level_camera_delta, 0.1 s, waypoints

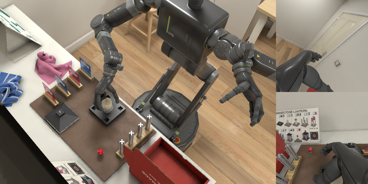R -71 1247 735, 35 75 -56, -84 -1 -54, 70, tips 15 4 124, 24 89 125, 6 89 125, -10 40 66, -21 39 60. L 370 832 483, -60 19 -77, -79 -4 61, 96, tips 15 12 123, 21 -106 124, 4 -106 125, -13 -107 122, -28 -104 102. Base. Camera 2205, 5 84 55, 100 -5 0

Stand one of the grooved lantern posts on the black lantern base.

R534478401499484499501t501500500i499500500r499500500l501499499 L500500500500500500500 B500500500
